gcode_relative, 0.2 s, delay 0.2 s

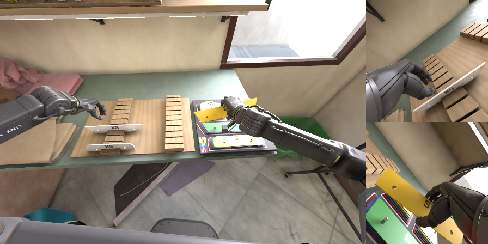R 564 -144 135, 44 -2 -90, 86 30 41, 49, tips 13 9 104, 18 70 106, 3 70 105, -11 70 102, -23 67 92. L 504 382 126, 2 -14 -99, -99 -12 0, 14, tips 12 -26 105, 20 -53 106, 5 -53 105, -9 -34 55, -18 -33 50. Base. Head 4 51. Camera 129 7 582, 63 5 -78, 8 -100 0

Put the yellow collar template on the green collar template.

T1 G91 G1 X-0.6 Y-12.5 Z-8.9 A2.0 B6.9 C-1.6 S33.5
T2 G91 G1 X0.0 Y0.2 Z-0.6 A0.0 B0.0 C0.0 S14.2
